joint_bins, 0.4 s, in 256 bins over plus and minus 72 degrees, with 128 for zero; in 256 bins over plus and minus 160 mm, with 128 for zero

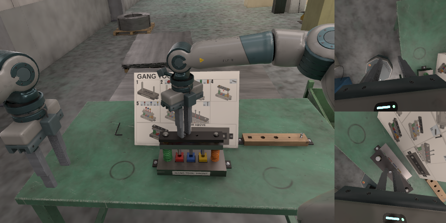R joints 122 9 -109 80 -57 83 43, 616 16 1014, 0 0 -100, 36 -93 0, 19. L joints 148 57 -124 107 -58 98 113, 486 379 1087, 0 1 -100, 94 -35 0, 57. Torso joints 562. Base. Camera 45 193 1485, 82 -18 -54, -26 -96 -7

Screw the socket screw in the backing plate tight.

120 130 142 128 117 137 43 37 128 128 128 128 128 128 128 113 129 128 128 128
